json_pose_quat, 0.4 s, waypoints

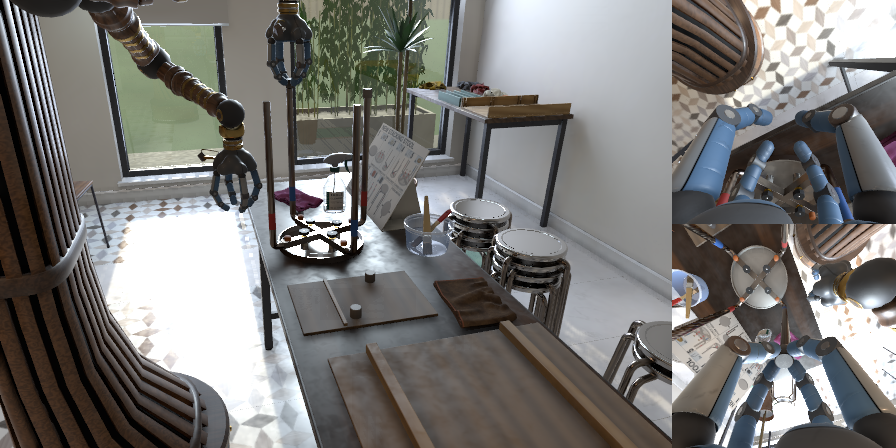R 575 314 480, 0 1 -100, -34 94 0, 21, tips 0 -20 178, 20 -1 178, 1 21 177, -21 0 178. L 392 292 109, 0 0 -100, -26 96 0, 51, tips 0 36 179, 36 0 178, 1 -36 179, -36 0 179. Base. Camera 301 -1199 685, 24 88 -40, 96 -26 1
{"right": {"position": [0.575, 0.314, 0.480], "rotation": [0.001, -0.172, 0.985, 0.003], "gripper": 0.021, "thumb": [0.000, -0.020, 0.178], "index": [0.020, -0.001, 0.178], "middle": [0.001, 0.021, 0.177], "ring": [-0.021, 0.000, 0.178]}, "left": {"position": [0.392, 0.292, 0.109], "rotation": [0.001, -0.133, 0.991, -0.001], "gripper": 0.051, "thumb": [0.000, 0.036, 0.179], "index": [0.036, 0.000, 0.178], "middle": [0.001, -0.036, 0.179], "ring": [-0.036, 0.000, 0.179]}, "base": [0.000, 0.000, 0.000]}

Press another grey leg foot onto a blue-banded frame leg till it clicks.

{"right": {"position": [0.574, 0.315, 0.476], "rotation": [-0.001, -0.172, 0.985, 0.002], "gripper": 0.007, "thumb": [0.000, -0.005, 0.169], "index": [-0.003, 0.000, 0.164], "middle": [0.000, -0.003, 0.162], "ring": [0.001, -0.001, 0.165]}, "left": {"position": [0.393, 0.292, 0.110], "middle": [0.001, -0.036, 0.178]}}
